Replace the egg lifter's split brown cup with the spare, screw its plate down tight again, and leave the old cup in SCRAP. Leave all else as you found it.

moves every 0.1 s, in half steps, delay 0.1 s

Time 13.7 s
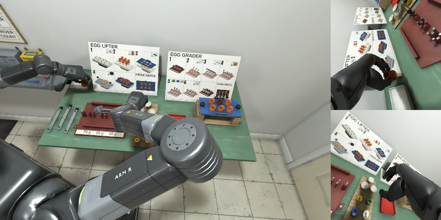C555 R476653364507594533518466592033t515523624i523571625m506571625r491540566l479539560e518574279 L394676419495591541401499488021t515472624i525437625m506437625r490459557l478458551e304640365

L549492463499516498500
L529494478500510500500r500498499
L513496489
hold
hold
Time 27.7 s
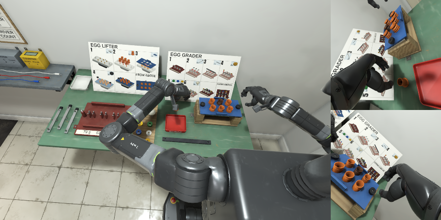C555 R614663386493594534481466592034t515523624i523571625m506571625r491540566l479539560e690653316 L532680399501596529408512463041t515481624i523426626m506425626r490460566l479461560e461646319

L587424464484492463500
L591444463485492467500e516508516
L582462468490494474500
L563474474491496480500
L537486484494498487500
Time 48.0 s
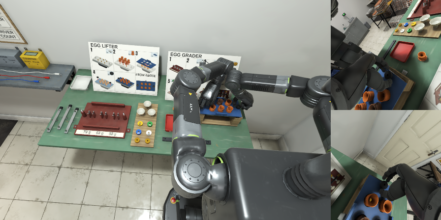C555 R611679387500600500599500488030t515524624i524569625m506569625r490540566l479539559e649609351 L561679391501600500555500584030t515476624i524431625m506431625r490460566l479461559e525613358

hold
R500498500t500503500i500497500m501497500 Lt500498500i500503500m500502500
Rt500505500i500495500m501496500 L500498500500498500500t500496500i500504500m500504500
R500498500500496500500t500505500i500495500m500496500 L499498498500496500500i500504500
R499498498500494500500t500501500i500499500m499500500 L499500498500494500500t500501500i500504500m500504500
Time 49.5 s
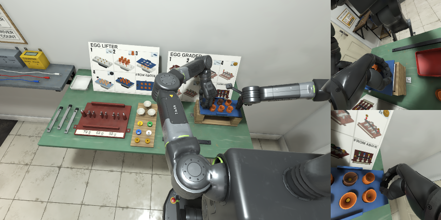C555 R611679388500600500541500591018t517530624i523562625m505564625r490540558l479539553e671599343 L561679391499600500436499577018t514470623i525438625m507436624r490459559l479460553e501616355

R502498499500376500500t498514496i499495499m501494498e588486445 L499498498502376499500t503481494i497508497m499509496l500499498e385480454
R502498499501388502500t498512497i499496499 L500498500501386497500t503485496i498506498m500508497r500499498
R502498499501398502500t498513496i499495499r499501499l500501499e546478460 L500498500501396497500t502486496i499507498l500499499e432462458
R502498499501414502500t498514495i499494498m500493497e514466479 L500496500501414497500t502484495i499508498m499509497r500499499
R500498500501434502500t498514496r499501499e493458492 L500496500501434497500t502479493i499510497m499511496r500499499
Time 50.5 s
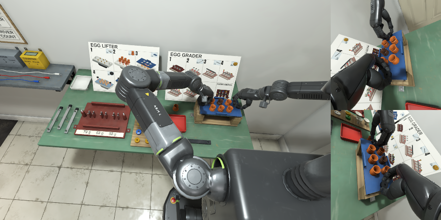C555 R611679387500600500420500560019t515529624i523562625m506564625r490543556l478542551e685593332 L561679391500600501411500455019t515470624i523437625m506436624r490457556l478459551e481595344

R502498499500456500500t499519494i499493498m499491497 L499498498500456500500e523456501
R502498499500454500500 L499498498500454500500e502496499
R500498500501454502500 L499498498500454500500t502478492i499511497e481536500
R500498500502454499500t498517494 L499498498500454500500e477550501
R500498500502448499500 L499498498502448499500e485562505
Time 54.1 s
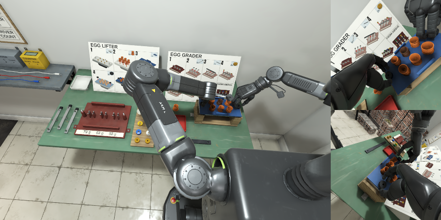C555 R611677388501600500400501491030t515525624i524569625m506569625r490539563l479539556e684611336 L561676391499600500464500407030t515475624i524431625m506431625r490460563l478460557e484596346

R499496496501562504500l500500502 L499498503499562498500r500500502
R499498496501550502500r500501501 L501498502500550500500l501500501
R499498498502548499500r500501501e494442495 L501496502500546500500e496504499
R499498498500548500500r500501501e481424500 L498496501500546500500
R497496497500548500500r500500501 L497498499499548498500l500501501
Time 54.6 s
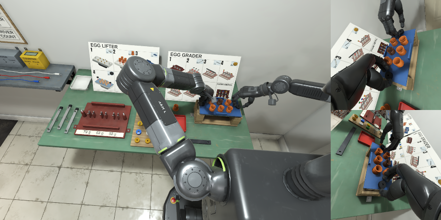C555 R612677388500600500413500550030t515525624i524569625m506569625r490540565l478539559e688596331 L562676391499600500418499443030t515475624i524431625m506431625r490460566l479460559e481592343

R499498496500546500500e472446505 L497500497499548498500
R498498494500546500500e492484500 L499498496500548500500
R501498496498546501500e510522499 L501496497502548499500
R501498497500548500500e517544501 L503496497500548500500
R502498499500558500500e514564506 L501498497500558500500
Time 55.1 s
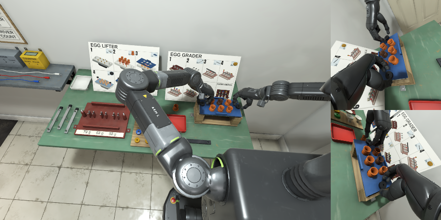C555 R611677387500600500440500580030t515525624i524569625m506569625r490540566l478539559e687594331 L561676391500600501402500481030t515475624i524431625m506431625r490460566l479461560e479605345

R500498500500582500500e503570516 L500500500500582500500
R500498500500604500500 L498500501500602500500
R498498501500618500500 L500498500500616500500
R497498499500622500500e414514559 L499498498501622502500e611522547
R499498498500624500500 L499500496501626502500
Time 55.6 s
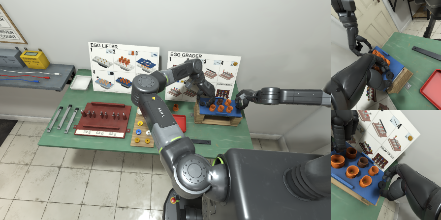C555 R612677388499600499518501598030t515525624i524569625m506569625r490540566l478539559e678605340 L561677391500600501419500558030t515475624i524431625m506431625r490460566l479461560e496615354

R499498498499624498500e397504551 L501498497501624502500e625500532
R499504496499624498500 L501502497499624503500
R499506496499624498500e400502536 L499504498501626504500e609492514
R498512494497624499500e405494526 L499510498501624504500
R497506497497614499500e422502518 L500506500503614503500
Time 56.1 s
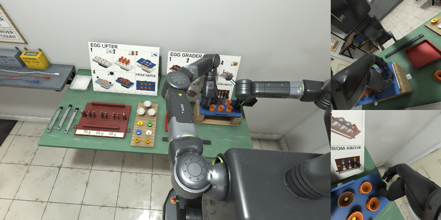C555 R612678388499600501595500530030t515524624i524569625m506569625r490540566l478539559e654607350 L561678391501600500515500599030t515475624i524431625m506431625r490460566l479461560e522615358

R497502497498572501500 L498502501501572504500
hold
R501498497500504500500 L499498498
L499498498503500501500
R499498498 L499498498
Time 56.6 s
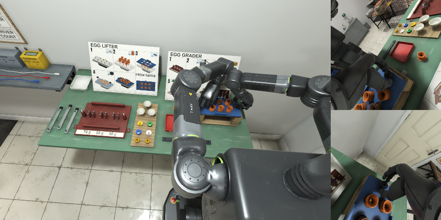C555 R611679388500600500599500487030t515524624i524569625m506569625r490540566l478539559e649608351 L561679391500600500554500584030t515475624i524431625m506431625r490460566l479461560e526613358

hold
hold
R499498498500498500500t500504500i499498501m500496500 L499498498500498500500t500496500i500504500m500503500
R499498498500496500500t500505500i499496501m500495500 L499498498500496500500t500495500i500505500m500505500
R499498498500494500500t500505500i500495500m500495500 L501498496500494500500t500495500i500505500m500505500
R501496497500494500500t500504499i500498499m500498499 L501498496500494500500t500496499i500502499m500502499
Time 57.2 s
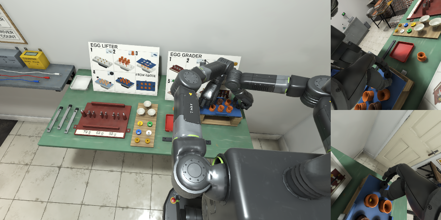C555 R611679388500600500599500489025t515526625i524567626m506565626r490540566l478539559e649608351 L561679391500600500553500585023t515472625i524434626m506434626r490460566l479461560e526614358

R501498497502494499500t501515496i499494498m500494497r500501498l501500499 L501498497500494500500t502483495i499508498m500507497r500499498l500499498
R501498497502484499500t502524491i498490496m499490495r500500497l501500497 L499498498500484500500t503471488i498513495m499512494r500500497l501500497
R501498497500446500500t503529489i498488496m499487495e521478493 L501498496502446499500t504470487i498515495m499514494l501500497
R503496497500404500500t503530488i499488496m499487494r500500497 L499496496502404499500t503471488i498516495m500515494r500500497l501499497
R503496497500380500500t503531487i499486495m500485493r500500497l500500498 L499496496502382499500t504472489r500500497l501500497e429512495
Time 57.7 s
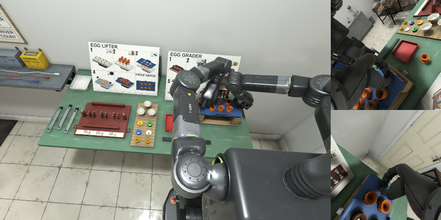C555 R611679388500600500600500507019t516530624i523563624m506564625r490540563l479539557e651606351 L561679391500600501538500593018t515469623i524436625m505435624r491460564l479461557e524615358

R501496497502376499500t502530488i498486496m500485494l501501498e575464472 L499496496499376498500t504473489i497515495m500514494l500500498
R501496497502376499500t501528489i498488496m500486495r500500497l501501498 L499496498501376497500t505476491i497512496m499512496r500500497l500500498
R501496497502376499500t501527490i498489497m499488495l500501498e591476457 L499496498501376497500t505480493i497509497m499509497l500500498e383498474
R501496497500374500500t500523492i499491497m499490496r500501497l500500498 L499496498501374497500t504483495i498508498m500508498r499500497l500499498
R501496497500376500500t500520494i499493498m499491497l500500498e588486445 L502498499501376497500t504486496i498507498m500507498r499499498l500499498e390482457
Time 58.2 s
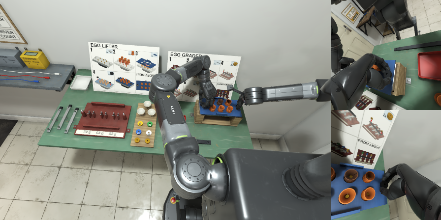C555 R611679388500600500533500594019t516530624i524563625m507564625r491540559l479540553e675598341 L561679391499600501429499571019t514469624i524436625m506435625r491460559l479460553e495616353

R501496497502384499500t499517495i499494498m499492497l500501498 L502498499501384497500t503487496m500506498
R501496497503394501500t499515495i499495498m500493497r499501499e546480460 L501496497501396497500t502488497i498507498r500499499l500499499e431462461
R499498498501410502500t499512497i499495499m500494498r499501499 L501498497501412497500m500505498r500499499l500499499
R500496500501432502500m500492497e496454489 L501498497501434497500t501485496i498508498m500506498
R500496500501450502500t500517495i499492498m500490496r500501499 L500496500501452497500t501484495r500499499
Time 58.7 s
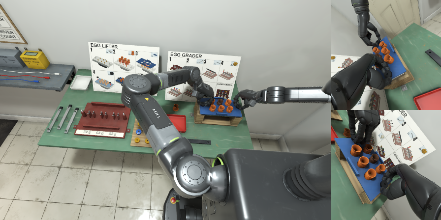C555 R611679387501600500446501584020t515529624i524564625m506565625r490542557l478541551e684591332 L561679391499600501401500488020t516471624i524436625m506436625r490459557l478459551e479607345

R500496500501458502500t500515495i499494498m500491496 L500498500500458500500i499507498m500505498r500499499
R500496500502460499500t499511497i499496499m500494498r500501499e504504499 L500498500500458500500e515440500
R500496500502460499500t500510497i499497499r500501499 L502498499500458500500
R502496499500458500500t500511497e538578494 L502498499500458500500
R502498499500454500500t500512497 L501498497500456500500e519460500
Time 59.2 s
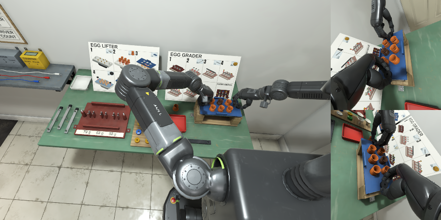C555 R611679387500600500421500562020t515529624i524563625m507564625r490543556l478541551e684591332 L561679391500600501410500456019t515470624i524436625m506436625r490458556l478459551e480596344

R502498499501452502500t500513497i499496499 L501498497500454500500e502494499
R499496498503452501500t500513496 L501498497500452500500t502483495i498508498m500507498r500499499e485530500
R499496498502452499500t500515495i499494498m499492497 L500498500500452500500m500507497e482548502
R499498498501446497500t500517495i499493498 L500498500502446499500t504483494e485566505
R499498498499424498500m500491496 L500498500502422499500t504483495e502566514
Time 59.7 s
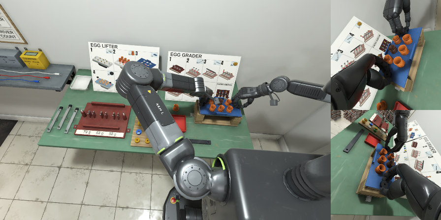C555 R611679387500600500403500526020t515529624i523564625m506564625r490543556l478541551e688606332 L561679391500600500434500425019t514470624i524436625m506435625r490457556l478459551e480596344

R500498500499402498500t500519494i499492498m500490496 L500496500500400500500
R500498500500386500500 L501496502500384500500
R499498498500380500500t500518494e399520559 L501496502500378500500
R499498498502376499500m500491496 L500496500503374501500e604512543
R497496497501374497500t499517495i499493498 L499496498501372502500e609510539
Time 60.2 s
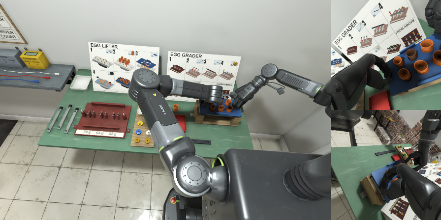C555 R612679388499600500416499445019t515529624i523563625m506564625r490543556l478541551e674616343 L561679391501600500513500401019t515470624i524436625m506436625r490457556l478459551e490607351

R497498497501372496500 L499496498501372502500e604514530
R497496497501374496500 L499496496498376501500e603498522
R497496497501374496500t500517495i499495498m499493497 L497496497498374501500t504484495m500506498e595492514
R499496496501380497500 L499496496498380501500e580498508
R499496496501418497500t499516495 L499496496499418503500
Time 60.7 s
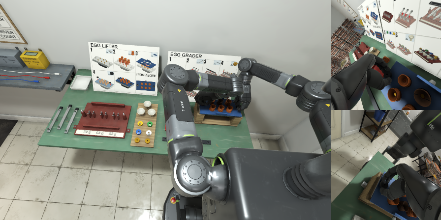C555 R611679388498600500511500401020t515529624i524563625m507564625r490543556l478541551e648615351 L561679391501600501594500466019t514470624i523437625m506436625r490457556l478459551e515607358

R499496498501462496500t500518495i499493498m500492497 L499496496498462501500
Rt500519494i499492498m500491497
Rt500520493m500490496
Rt499514496i499495498m500493497
R499496498502500499500t499512497
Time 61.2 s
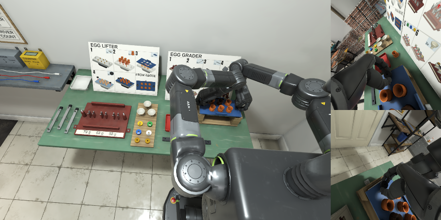C555 R611679388500600499545499411019t515530624i524563625m506564625r490543556l478541551e644613352 L561679391500600501600500502019t515470624i524436626m506435625r490457556l478459551e521608358

Rt499509498i499496499m500495498 Lt503487497i499506498m500505499
R499496498502502499500t500504499i500498500m500498499 L499496496500502500500t501495499i500502499m500502499
R499496498502504499500t501500500i500500501m499500500 L499496496500504500500t500501500i500499500m500499500
R499496498500506500500t500499500i500501500m500501500 L499496496500506500500
R501496497500514500500t500498500i500501500m500501500 L499496498500512500500t500502500i499498500m500498500
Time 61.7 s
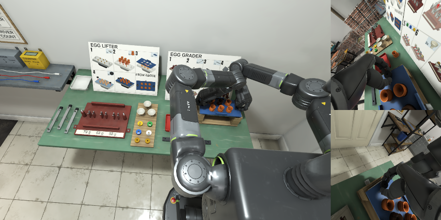C555 R611679388500600500544500410022t515528625i524565626m506566626r490543556l478541551e644613352 L561679391500600501600500500022t515472624i524435626m506435625r490457556l478459551e520608358

R499494498500550500500t500498500i500502500m500502500 L499494498500550500500t500502500i500498500m500497500e480476496
R501492497500592500500t500497500i500503500m500503500 L499490498500592500500t500503500i500497500m500496500
R501490497501616502500e565512488 L499488496501618502500m500498500
R501490497501624502500i500502499m500501499e588504481 L501490496501624502500e423460482
R499490498500626500500i500501500r500499502l500499502e602500472 L501490497500624500500i500499500r500501502l501502502e413466477
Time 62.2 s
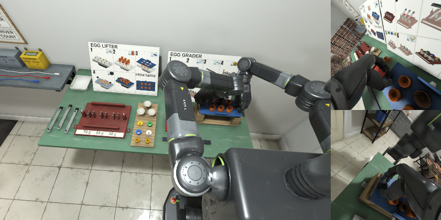C555 R611678388500600501480501402029t515525625i524568625m506569626r490543556l478541551e656615350 L561677391500600501579501438029t515475624i524432626m506431625r490457556l478459551e508600356

R499492498501624502500r500497503l501497503e611498459 L501492497500622500500r500502506l501502505e406474469
R501496496501624502500r500498506l500498505e614494449 L499496498500624500500r500501504l501502505e400488462
R501496496501624502500r500499504l500499503 L499498496500622500500r500501507l500501503
R501498496501614504500l500500502e589478445 L497498497500612500500l500500502e418494459
R499498498501604504500r500500502l501500502 L496498499500604500500r500501505l500500502
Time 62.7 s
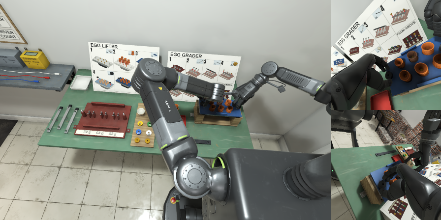C555 R612677388501600500407501462030t515525624i524569625m506570625r490540561l478539555e678613340 L562676391499600500493500400030t515476624i524431626m506431625r490459561l479461556e489596349

R499496498501590504500 L498498501499592498500e471472475
R499498496501570502500r500500502 L498498501499570498500l500500502
R499496496501554502500r500500502l500500502e512452484 L500496500499554498500
R499498498501548502500r500500502 L500498500500546500500
R499498498500548500500r500500502e487434498 L499498503500546500500e492520500
